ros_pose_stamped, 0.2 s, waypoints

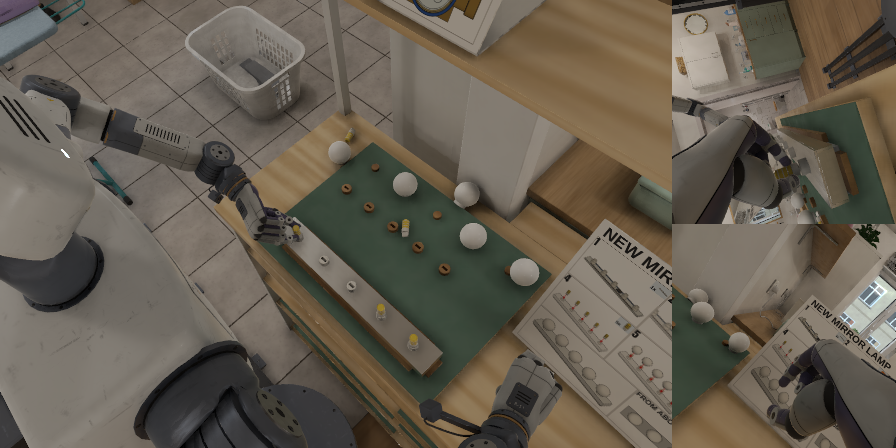R 442 -340 135, 46 10 -88, 86 19 47, 13, tips 15 27 124, 15 67 126, 6 44 74, -10 40 66, -21 39 59. L 365 180 72, 61 -62 -49, 72 69 1, 3, tips 17 -34 124, 16 -60 125, 7 -44 66, -10 -42 59, -21 -40 53. Base. Camera 135 -373 1022, 27 45 -85, 74 -67 -12
right_pose: {position: {x: 0.4417, y: -0.3395, z: 0.1349}, orientation: {x: 0.608, y: 0.756, z: 0.188, w: 0.154}}
right_gripper: {position: 0.0132}
right_thumb: {thumb_x: 0.0153, thumb_y: 0.0270, thumb_z: 0.1243}
right_index: {index_x: 0.0151, index_y: 0.0668, index_z: 0.1255}
right_middle: {middle_x: 0.0063, middle_y: 0.0435, middle_z: 0.0741}
right_ring: {ring_x: -0.0096, ring_y: 0.0401, ring_z: 0.0657}
right_little: {little_x: -0.0209, little_y: 0.0390, little_z: 0.0593}
left_pose: {position: {x: 0.3650, y: 0.1798, z: 0.0724}, orientation: {x: 0.339, y: 0.794, z: -0.194, w: 0.466}}
left_gripper: {position: 0.0029}
left_thumb: {thumb_x: 0.0166, thumb_y: -0.0340, thumb_z: 0.1243}
left_index: {index_x: 0.0160, index_y: -0.0599, index_z: 0.1254}
left_middle: {middle_x: 0.0068, middle_y: -0.0441, middle_z: 0.0664}
left_ring: {ring_x: -0.0103, ring_y: -0.0421, ring_z: 0.0588}
left_little: {little_x: -0.0214, little_y: -0.0403, little_z: 0.0532}
base: {forward: 0.0000, left: 0.0000, turn_left: 0.000}

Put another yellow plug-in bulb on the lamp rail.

right_pose: {position: {x: 0.4421, y: -0.3395, z: 0.1347}, orientation: {x: 0.608, y: 0.756, z: 0.188, w: 0.154}}
right_gripper: {position: 0.0133}
right_thumb: {thumb_x: 0.0155, thumb_y: 0.0269, thumb_z: 0.1243}
right_index: {index_x: 0.0148, index_y: 0.0668, index_z: 0.1255}
right_middle: {middle_x: 0.0062, middle_y: 0.0437, middle_z: 0.0738}
right_ring: {ring_x: -0.0096, ring_y: 0.0401, ring_z: 0.0655}
right_little: {little_x: -0.0216, little_y: 0.0391, little_z: 0.0589}
left_pose: {position: {x: 0.3650, y: 0.1797, z: 0.0723}, orientation: {x: 0.338, y: 0.794, z: -0.195, w: 0.466}}
left_gripper: {position: 0.0045}
left_thumb: {thumb_x: 0.0166, thumb_y: -0.0320, thumb_z: 0.1243}
left_index: {index_x: 0.0160, index_y: -0.0619, index_z: 0.1254}
left_middle: {middle_x: 0.0067, middle_y: -0.0441, middle_z: 0.0658}
left_ring: {ring_x: -0.0101, ring_y: -0.0415, ring_z: 0.0586}
left_little: {little_x: -0.0206, little_y: -0.0395, little_z: 0.0538}
base: {forward: 0.0000, left: 0.0001, turn_left: 0.000}
